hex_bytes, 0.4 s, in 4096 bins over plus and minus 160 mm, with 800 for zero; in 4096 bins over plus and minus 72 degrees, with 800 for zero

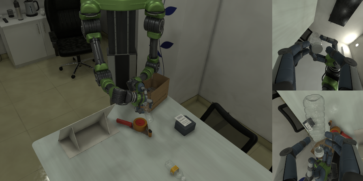R 84 971 1045, 45 85 28, -87 49 -9, 36, tips 0 -27 145, 12 27 146, -12 27 146. L 75 965 1107, 26 12 -96, 26 -97 -6, 44, tips 0 32 146, 12 -29 146, -12 -30 147. Base. Camera 2131, 1 62 78, 100 -2 0

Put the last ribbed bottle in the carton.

800800800800800800D4F8007F38068008167FD8008008007FE8027918008008009D280080080080081180280080D801800800800
